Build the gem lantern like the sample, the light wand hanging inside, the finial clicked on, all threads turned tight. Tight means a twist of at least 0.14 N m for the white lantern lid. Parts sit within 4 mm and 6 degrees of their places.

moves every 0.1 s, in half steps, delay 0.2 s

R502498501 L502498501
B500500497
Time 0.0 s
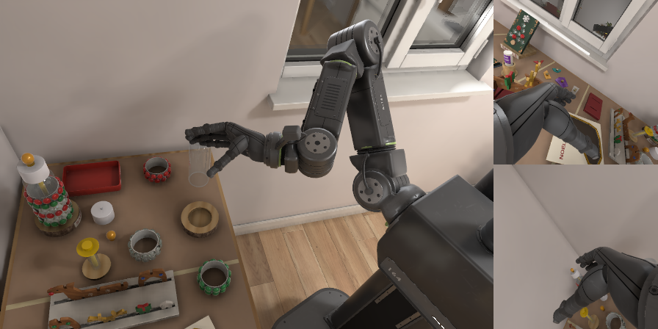C548 R497608350414525455454500589080t513490603i518589604m503590605r489590602l476588586e573584415 L535657255437545564558472577081t513510603i518411604m503411605r489410602l476412586e634655202

B501499489
B503498478
B504497467
B505495457
L502500501 B506494448
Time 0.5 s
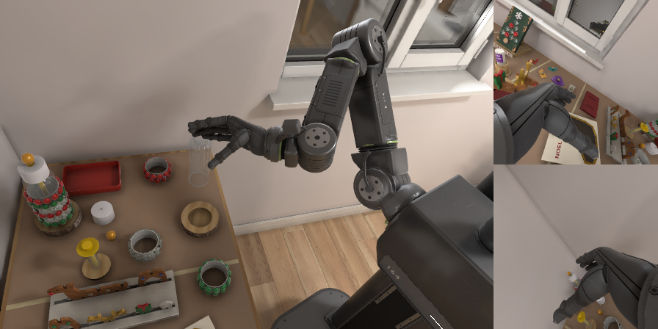C548 R497608354413525458457500590080t513490603i518589604m503590605r489590602l476588586e576584417 L532657258439545566560472575081t513510603i518411604m503411605r489410602l476412586e629655203

B507494440
R504500502 B508494434
B508493428
B509492424
B509491421
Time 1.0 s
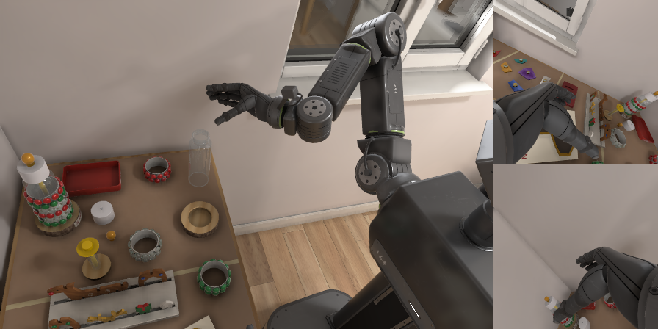C548 R501608384406525477476500597080t513490603i518589604m503590605r489590602l476588586e591584429 L516657282454545576574472561081t513510603i518411604m503411605r489410602l476412586e600655208

B509491420
B509492421
B509492424
B508492428
B507493433
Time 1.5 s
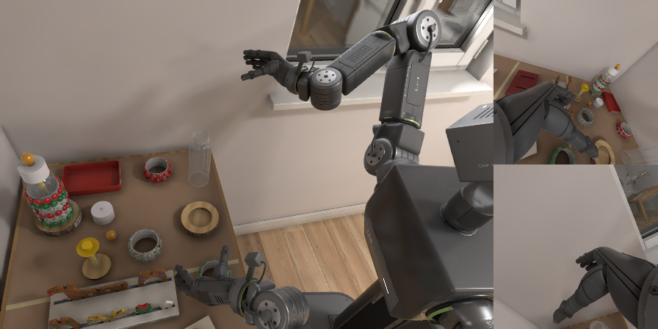C548 R517609423403525505505500600080t513490603i518589604m503590605r489590602l476588586e616584440 L502657322478545586588472537081t513510603i518411604m503411605r489410602l476412586e560655227

B507494439
B506495447
B505496456
B504496466
B503497476
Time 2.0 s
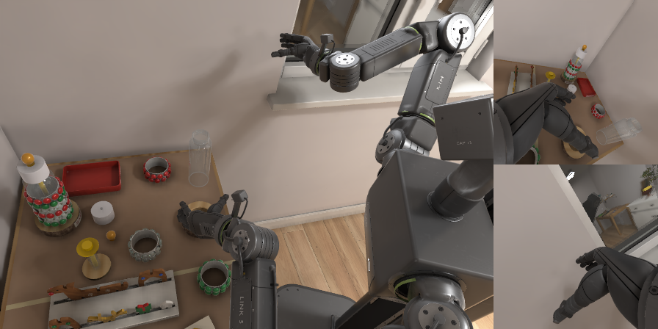C548 R540609453408525530531500595080t513490603i518589604m503590605r489590602l476588586e639584444 L500657359501545589595472513081t513510603i518411604m503411605r489410602l476412586e533655250

B502499487
hold
hold
hold
hold
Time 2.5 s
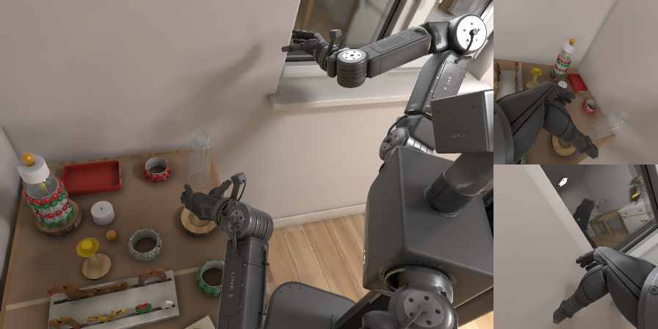C548 R547608459410525535537500593080t513490603i518589604m503590605r489590602l476588586e646584444 L501657368507545589596472507081t513510603i518411604m503411605r489410602l476412586e526655259

hold
hold
Lt500503499i500496498m500498499
Lt500510495i500489494m500493496r500496498l500498499
Lt498515491i500485491m500485491r500490494l500494496
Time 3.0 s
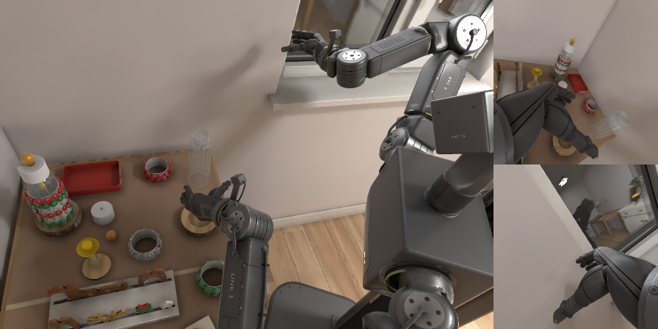C548 R547608459410525535537500593080t513490603i518589604m503590605r489590602l476588586e646584444 L500657368507545589596472507081t513510603i518411604m503410605r489410602l476412586e526655259

Lt500517487i500482487m500484489r500483489l498487490
Lt500512490m500489492l498486487
Li500492492m500492493l499490490
Lr500494495
Ll499497496
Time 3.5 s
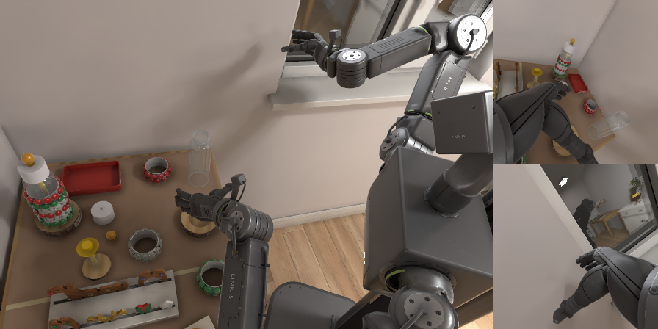C548 R547608459410525535537500593080t513490603i518589604m503590605r489590602l476588586e646584444 L501657367507545589596472507081t512530591i518393592m503393594r489394592l475400576e526655259

L501500503t500498502i500504503m500503503r500504503l501503504
L493506521498504504500t500492506i500510507m500509507r500508506l501505505
L484516543499508508500t500489509i500511509m500511509r500508506l501505505
L475534572499514513500t500492506i500503502m500501500l500501501
L466552594499520517500t500503498i500501501m500501501l500501501
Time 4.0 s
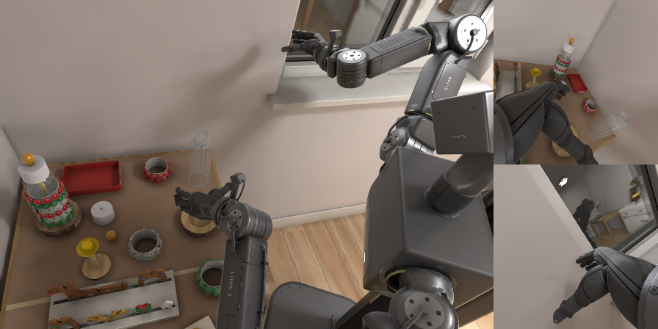C548 R547608459410525535537500593080t513490603i518589604m503590605r489590602l476588586e646584444 L500657368507545589596472507081t512529592i518394593m503393594r489394592l476400576e526655260

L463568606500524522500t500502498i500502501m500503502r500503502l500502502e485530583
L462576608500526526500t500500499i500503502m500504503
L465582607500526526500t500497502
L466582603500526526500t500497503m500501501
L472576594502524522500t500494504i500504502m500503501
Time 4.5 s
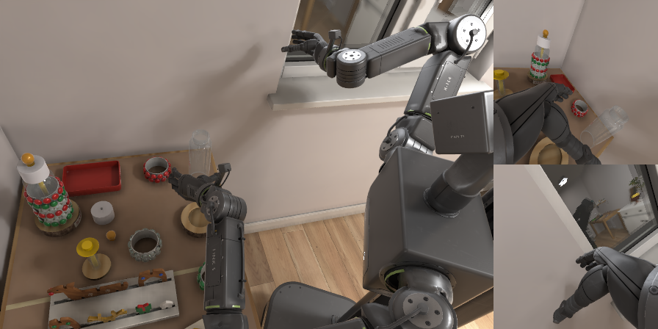C548 R547609459410525535537500593080t513490603i518589604m503590605r489590602l476588586e646584444 L493668387514547587598484493081t512524595i518401598m503400599r489400596l476403579e522660275

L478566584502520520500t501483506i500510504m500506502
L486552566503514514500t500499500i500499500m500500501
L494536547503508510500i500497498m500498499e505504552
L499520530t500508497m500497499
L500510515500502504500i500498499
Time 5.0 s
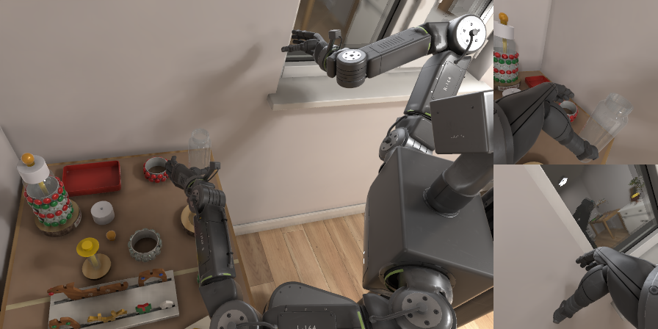C548 R547609459410525535537500593080t513490603i518589604m503590605r489590602l476588586e646584444 L487684408522549584597500475081t513514601i518405601m503403601r489401597l476404580e523665292

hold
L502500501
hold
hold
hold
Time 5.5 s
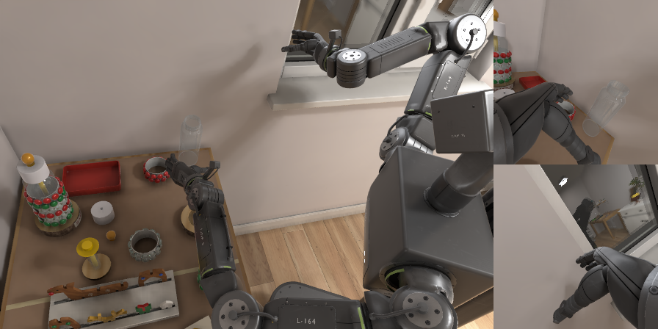C548 R547608459410525535537500593080t513490603i518589604m503590605r489590602l476588586e646584444 L487687411522550584596502474081t513519598i518402599m503401600r489401597l476404580e523665296

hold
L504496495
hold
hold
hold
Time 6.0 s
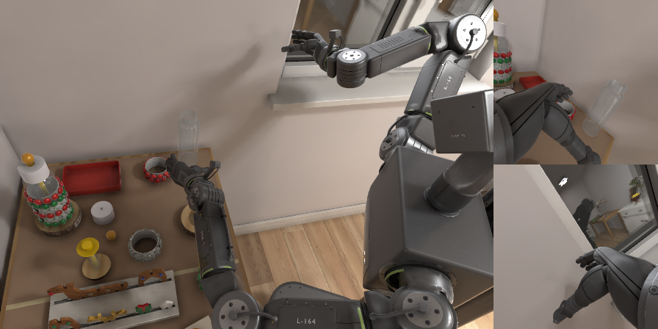C548 R547608459410525535537500593080t513490603i518589604m503590605r489590602l476588586e646584444 L487687411522550584597502474081t513519598i518402599m503401600r489401597l476404580e523665296

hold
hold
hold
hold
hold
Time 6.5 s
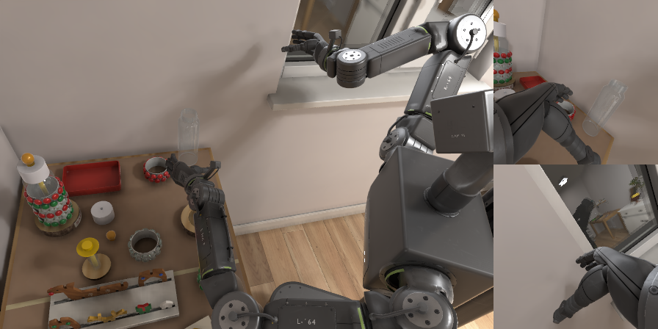C548 R547608459410525535537500593080t513490603i518589604m503590605r489590602l476588586e646584444 L487686411522550584597502474081t513519598i518402599m503401600r489401597l476404580e523665296

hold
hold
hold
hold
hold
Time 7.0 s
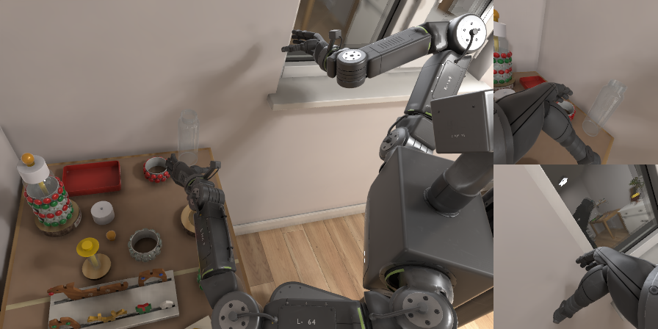C548 R547608459410525535537500593080t513490603i518589604m503590605r489590602l476588586e646584444 L487686411522550584597502474081t513519598i518402599m503401600r489401597l476404580e523665296

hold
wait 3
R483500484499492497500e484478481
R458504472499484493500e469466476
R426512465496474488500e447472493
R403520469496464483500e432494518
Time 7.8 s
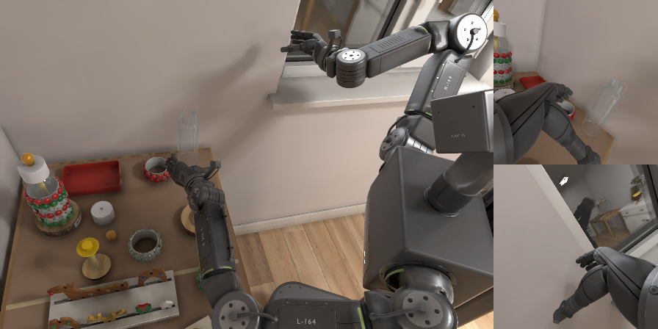C548 R546609459410525535536500593080t513490603i518589604m503590605r489590602l476588586e646583443 L488686411522550584597502474081t513519598i518402599m503401600r489401597l476404580e523665296

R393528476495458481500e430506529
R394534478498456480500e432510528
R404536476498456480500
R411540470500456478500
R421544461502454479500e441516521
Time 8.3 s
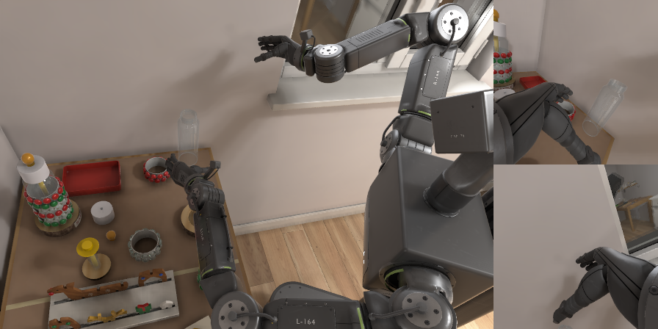C548 R524615452408538509510500600080t513490603i518589604m503590605r489590602l476588586e633580445 L487687411521550584597502474081t513519598i518402599m503401600r489401597l476404580e523665296

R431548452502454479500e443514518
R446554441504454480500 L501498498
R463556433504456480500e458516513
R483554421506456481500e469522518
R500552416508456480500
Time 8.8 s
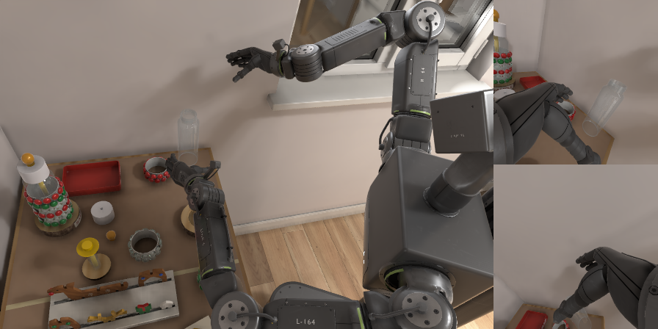C548 R509625442417552481478500597080t513490603i518589604m503590605r489590602l476588586e621582448 L487686411521550584597502474081t513519598i518402599m503401600r489401597l476404580e523665296

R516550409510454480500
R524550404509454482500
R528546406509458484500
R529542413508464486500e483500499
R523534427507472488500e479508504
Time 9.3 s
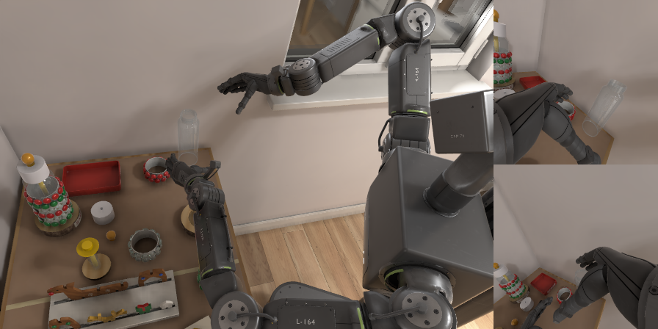C548 R510637423435564460448500585080t513490603i518589604m503590605r489590602l476588586e616584449 L487686411522550584597502474081t513519598i518402599m503401600r489401597l476404580e523665296

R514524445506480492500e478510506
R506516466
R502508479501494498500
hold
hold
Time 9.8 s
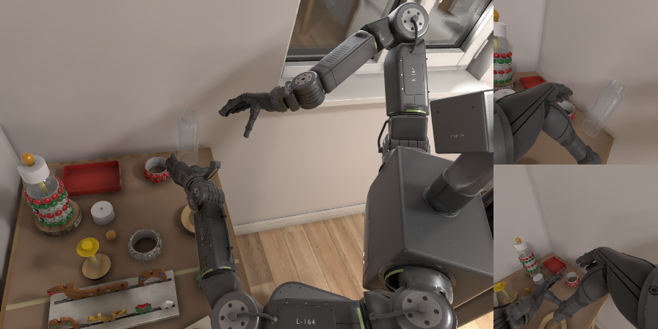C548 R514644411446571454435500576080t513490603i518589604m503590605r489590602l476588586e613585450 L487686411522550584597502474081t513519598i518402599m503401600r489401597l476404580e523665296

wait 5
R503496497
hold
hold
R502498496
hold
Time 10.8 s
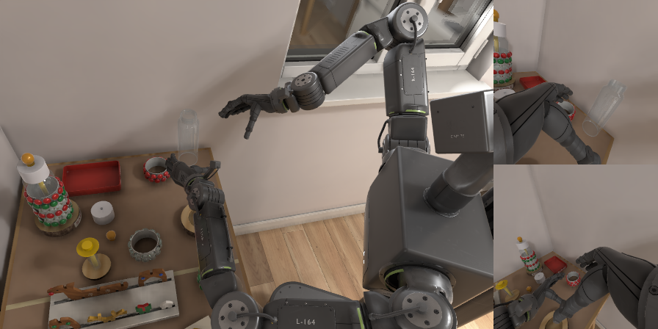C548 R514644410447570453434500575080t513490603i518589604m503590605r489590602l476588586e612585450 L487686411522550584597502474081t513519598i518402599m503401600r489401597l476404580e523665296

hold
B503497500
B511487500
B521475500
B528466500
B529464500
R502500505500500500500 B525469500
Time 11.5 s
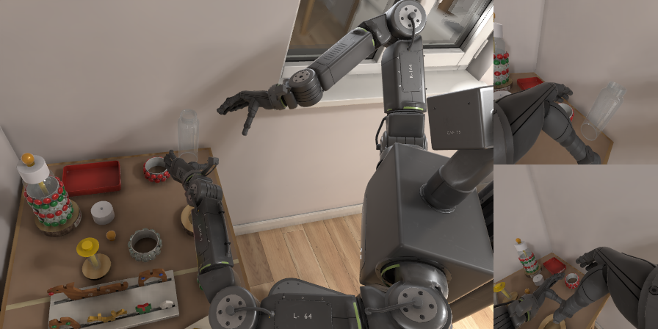C548 R513643412447571454434500575080t513490603i518589604m503590605r489590602l476588586e609585456 L486685414521549584597503474081t513519598i518402599m503401600r489401597l476404580e520665302

B516480500
hold
R508492482
hold
hold
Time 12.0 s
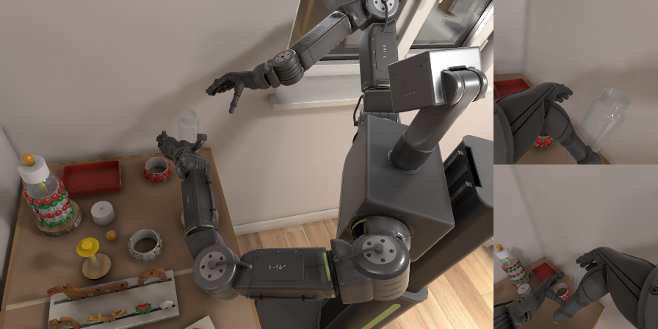C548 R504644433447571453434501575080t513490603i518589604m503590605r489590602l476588586e602585471 L477687434522550584597502474081t513519598i518402599m503401600r489401597l476404580e513665317

hold
hold
hold
hold
hold
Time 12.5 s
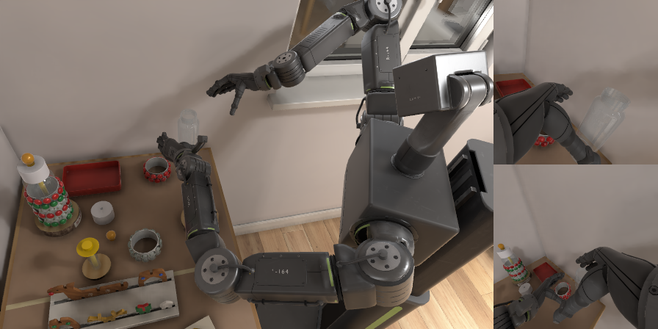C548 R504644431447571453434500575080t513490603i518589604m503590605r489590602l476588586e602585471 L478687433522550584597502474081t513519598i518402599m503401600r489401597l476404580e513665318

hold
hold
L504500500500494500500
L507498499500488500500
L510498497500478500500
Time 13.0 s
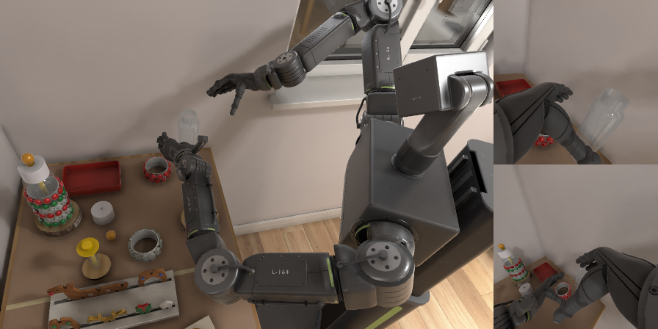C548 R505644431447571453434500575080t513490603i518589604m503590605r489590602l476588586e602585471 L478686432522550584597502474081t513519598i518402599m503401600r489401597l476404580e513665318

L512498498502472501500
L512500498502470501500
L509498499502472501500
L507498499502478501500
L505498498500484500500
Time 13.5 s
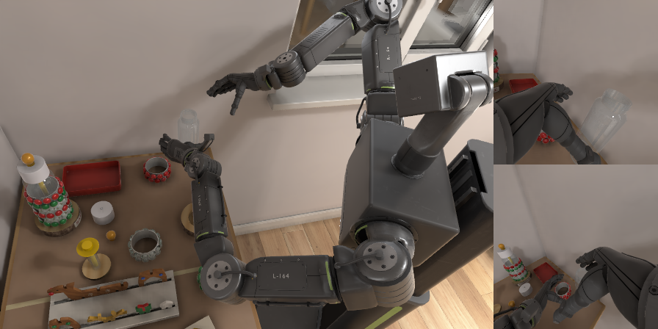C548 R505644431447571453434500575080t513490603i518589604m503590605r489590602l476588586e602585471 L479687433509550586599502488081t513519598i518402599m503401600r489401597l476404580e517673319

L505500498501490498500
hold
hold
hold
L501506518
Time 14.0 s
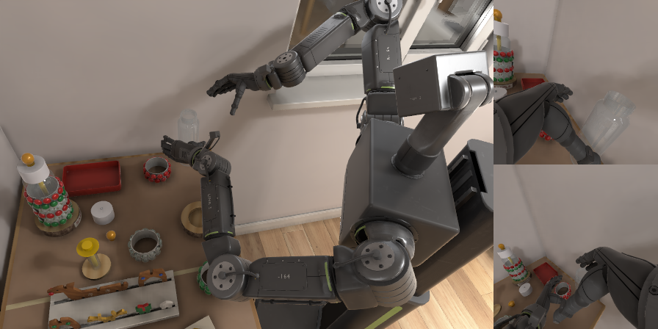C548 R505644431447571453434500575080t513490603i518589604m503590605r489590602l476588586e602585471 L479687433499549587600502500081t513519598i518402599m503401600r489401597l476404580e520677322

L502512538
L502520559499500502500e512496561
L503524566e515492569
L503522562e515490564
L503516551e510484554
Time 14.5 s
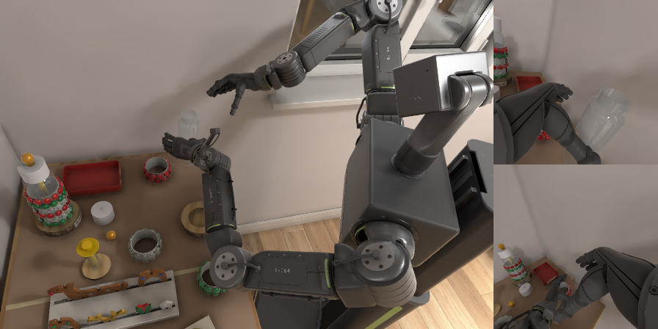C548 R505644431447571453434500575080t513490603i518589604m503590605r489590602l476588586e602585471 L479689440499549587600502500081t513519598i518402599m503401600r489401597l476404580e522677327

L501512539e503478545
L501512535e500472541
L501510529e501474535
L502508522e501478529
L503504514e501486520
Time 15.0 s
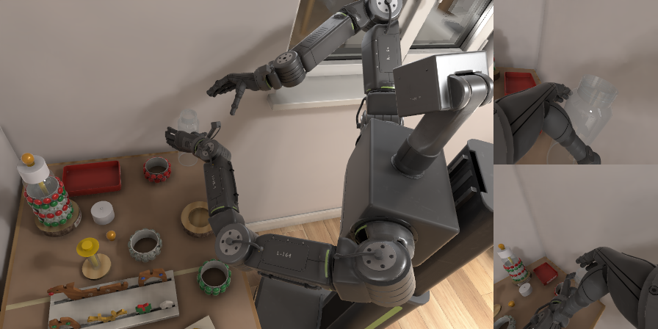C548 R505644431447571453434500575080t513490603i518589604m503590605r489590602l476588586e602585471 L479693450499550587600502500081t513519598i518402599m503401600r489401597l476404580e523674339

hold
hold
Lt500497502i500503502m500503502r500503502l500502502
Lt500491505i500509505m500508505r500508505l500507505
Lt500488506i500512506m500512505r500512505l500510507
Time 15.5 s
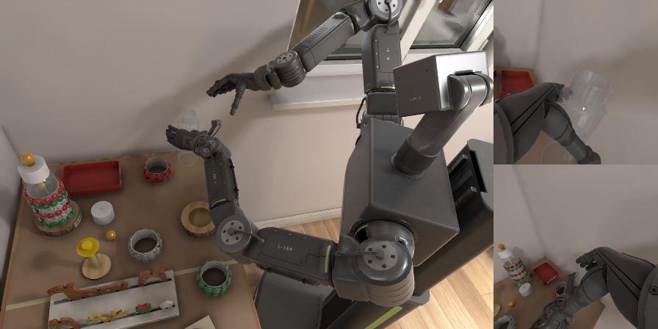C548 R505644431447571453434500575080t513490603i518589604m503590605r489590602l476588586e602585471 L479694453499550587600502500081t513519598i518402599m503402600r489401597l476404580e523671342

Lt500489504i500513504m500512503r500512503l501510507
Lt500487502i500511502m500512501r500512501l501509505
Li500509501m500512500r500511500l501508504
Lt500495500i500511500m500512500r500513500l500509503
Lt500501500i500501500m500512500r500512500l500510502
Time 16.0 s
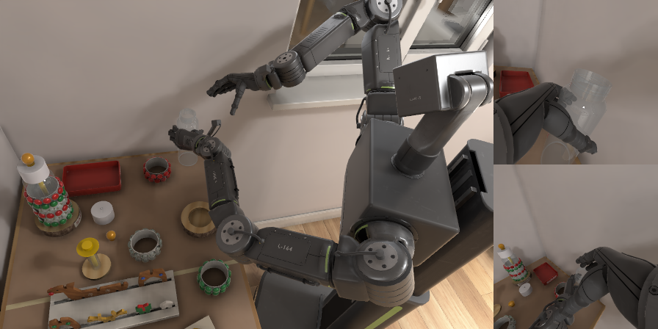C548 R505644431447571453434500575080t513490603i518589604m503590605r489590602l476588586e602585471 L480694453499550587600502500073t513504605i518419605m503418605r490417602l477418589e523671342

Lt500492501i500501500m500499500r500501500l500502501
Lt501481501i500504501m500497500r500501500
Lt501473501i500509501m500499500
Lt500480500m500504500
Lt499480499i500512500m500507499l500502500
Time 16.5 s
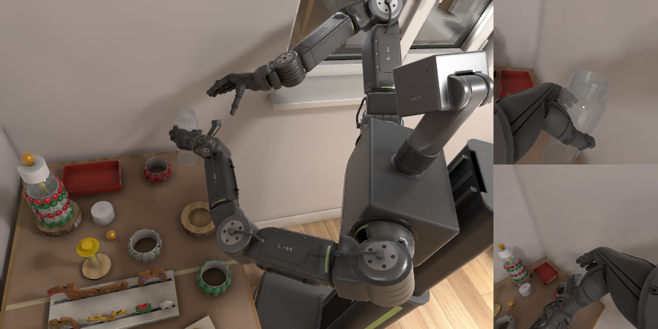C548 R505644431447571453434500575080t513490603i518589604m503590605r489590602l476588586e602585471 L480694453499550587600502500065t513500605i518423605m503423605r489424602l477424591e523671342

Lt499481499r500504500
hold
Li500509501
hold
L502490496
L502478496e487478499
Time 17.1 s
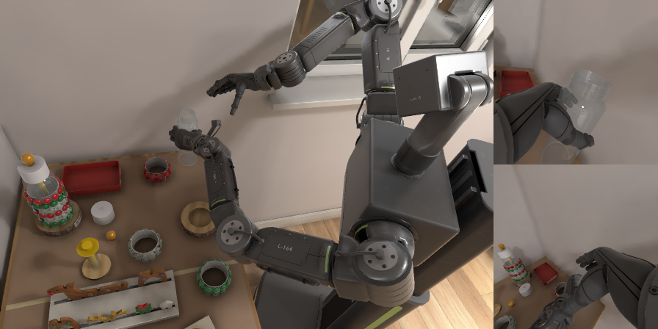C548 R505644431447571453434500575080t513490603i518589604m503590605r489590602l476588586e602585471 L480694453499550587600502500061t513498605i518425605m503424605r489423602l477426591e523671342

L502460496e476458496
L500442496e470448494
L488430482500504500500e465448479
L470420457500508500500e458446455
L455420430500512500500e454444429
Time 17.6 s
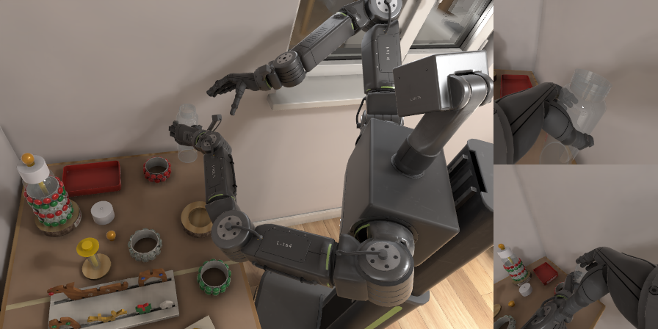C548 R505644431447571453434500575080t513490603i518589604m503590605r489590602l476588586e602585471 L479689453499550587600502500061t512498605i518424606m503424605r489423602l477426591e520666341

L449426410502516501500e453442409
L450436395502518501500
L458446386500518500500
L472456378500520500500
L489466374500520500500e486450375
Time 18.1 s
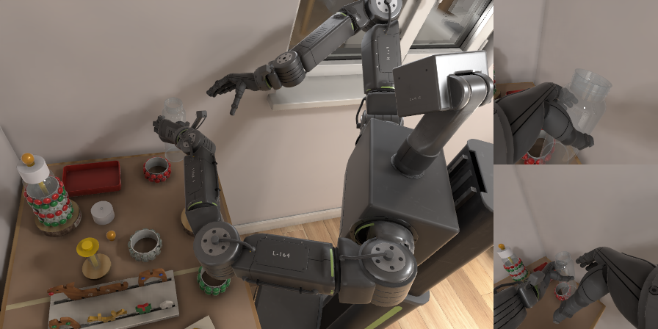C548 R504644431447571453434500575080t513490603i518589604m503590605r489590602l476588586e602585471 L470673437507549587600503491061t512498605i518424606m503424605r489423602l477426591e511654326

L508480371500520500500e498454369
L528492373500518500500e509468372
L550508380501514498500e521488377
L568520392501510498500e531508383
L585534405
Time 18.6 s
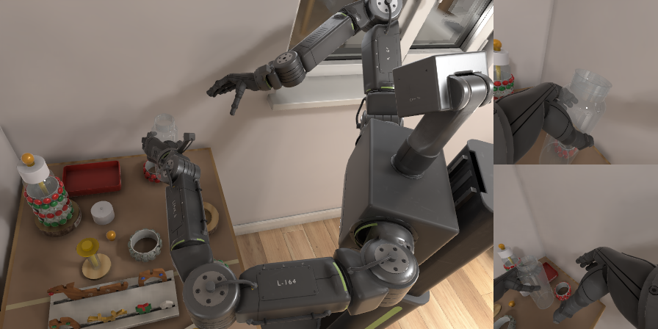C548 R505644431447571453434500575080t513490603i518589604m503590605r489590602l476588586e603585471 L470667411518550585597503478061t512498605i518424606m503424605r489423602l477426591e508646300

L594542418500504500500
L593550432
L587552447
L571552464
L552546478
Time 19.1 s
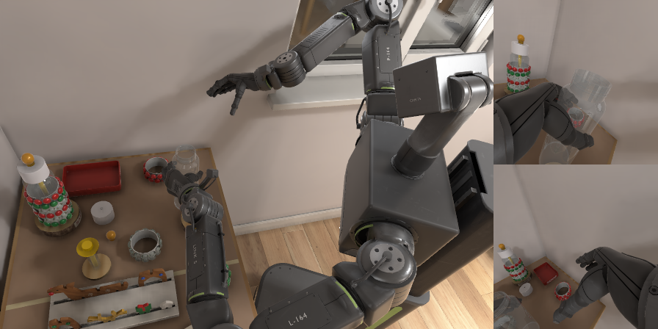C548 R505643431447571453434500575080t513490603i518589604m503590605r489590602l476588586e603585471 L487675393520549585597502475061t512498605i518424606m503424605r489423602l477426591e517652278

L531534489t502481499i499509500r501504501
L516522493
L508510497
hold
hold
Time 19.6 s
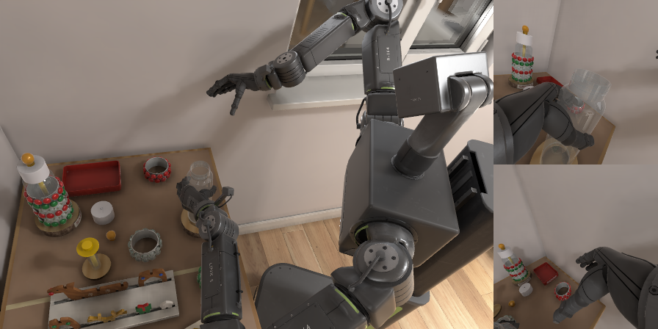C548 R505644431447571453434500575080t513490603i518589604m503590605r489590602l476588586e602585471 L496683389521549584597502475061t513498604i517425605m503424605r490424602l477426591e523660272

hold
Lt499481500m501505500r500503500
hold
L502500501
hold
hold
